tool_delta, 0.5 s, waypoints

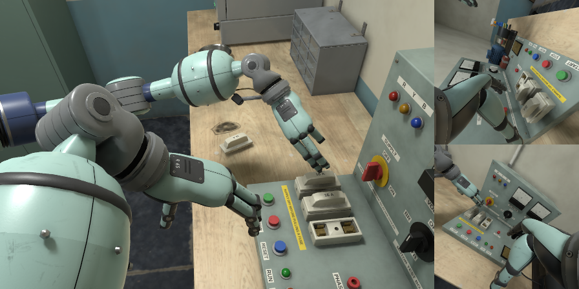R -36 373 247, 0 100 0, 100 0 8, 96, tips 15 -12 123, 21 106 124, 4 106 125, -13 107 122. L 182 503 507, 60 80 4, -13 5 99, 96, tips 15 12 123, 23 -106 124, 6 -106 125, -10 -40 66. Camera 694, -4 69 73, 100 6 0

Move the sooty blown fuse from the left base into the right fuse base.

R500500500 L490480496500495510500t500500500i499500500m500500500r500500501
